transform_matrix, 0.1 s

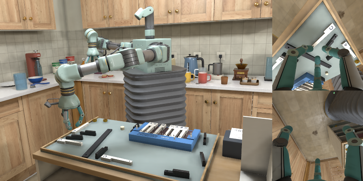R 376 -254 276, 0 0 -100, 0 100 0, 142, tips 0 -82 147, 71 41 147, -71 41 147. L 593 425 112, -2 -6 -100, 55 -83 4, 29, tips 0 23 147, 19 -11 146, -19 -12 146. Base. Camera 618 1487 505, -30 -93 -23, -95 32 -4
right matrix: -1.000 0.000 -0.003 0.376 0.000 1.000 0.003 -0.254 0.003 0.003 -1.000 0.276; gripper: 0.142; thumb: 0.000 -0.082 0.147; index: 0.071 0.041 0.147; middle: -0.071 0.041 0.147
left matrix: 0.835 0.550 -0.016 0.593 0.548 -0.834 -0.061 0.425 -0.047 0.042 -0.998 0.112; gripper: 0.029; thumb: 0.000 0.023 0.147; index: 0.019 -0.011 0.146; middle: -0.019 -0.012 0.146
base: 0.000 0.000 0.000

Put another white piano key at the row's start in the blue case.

right matrix: -1.000 0.000 -0.003 0.375 0.000 1.000 0.003 -0.253 0.003 0.003 -1.000 0.277
left matrix: 0.568 0.823 -0.001 0.554 0.821 -0.567 -0.060 0.479 -0.050 0.033 -0.998 0.102; gripper: 0.031; index: 0.020 -0.012 0.146; middle: -0.020 -0.012 0.146
base: 0.000 0.000 -0.001
